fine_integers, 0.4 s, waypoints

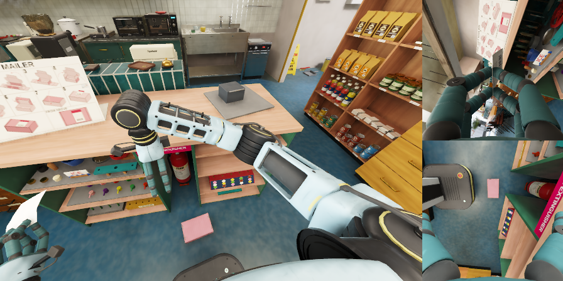R 434 45 918, 0 0 -100, 100 0 0, 112, tips 19 -93 114, 19 92 115, -19 94 113, -19 -93 114. L 395 424 867, 95 27 17, 22 -15 -96, 0, tips 19 5 131, 19 -6 130, -19 -5 130, -19 7 130. Base. Head -20 45. Camera 129 -25 1308, 66 -24 -71, -34 -94 0
43353,4457,91765,22221,22183,-28,11170,1882,-9344,11356,1857,9215,11461,-1857,9420,11291,-1857,-9255,11430,39492,42359,86701,-12977,7847,-12321,0,1852,525,13055,1857,-635,13022,-1857,-489,13017,-1857,656,12994,0,0,0,-3433,7857

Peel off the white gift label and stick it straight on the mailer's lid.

43326,4488,81141,22223,22192,-19,11170,1882,-9427,11274,1857,9405,11275,-1857,9391,11297,-1857,-9415,11271,39453,42325,76031,-12977,7858,-12318,0,1852,-276,12647,1857,697,12388,-1857,853,12238,-1857,-705,12225,21,-5,1,-3426,7856
